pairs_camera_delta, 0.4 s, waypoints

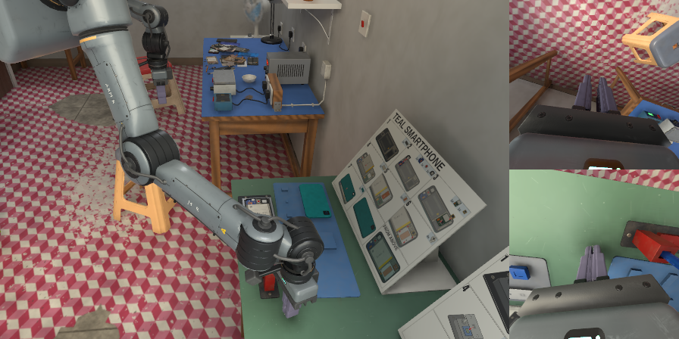R 77 299 790, -3 82 58, -41 -54 74, 2. L -342 -260 1360, -3 82 57, -31 -55 77, 15. Base. Camera 721, 3 -82 -58

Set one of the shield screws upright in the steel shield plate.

R: position x=+5 y=-5 z=+0 rotation rx=-0.1 ry=-0.1 rz=-0.1 grip=+4 | L: position x=+0 y=+0 z=+0 | base forward=+0 left=+0 turn_left=+0.0
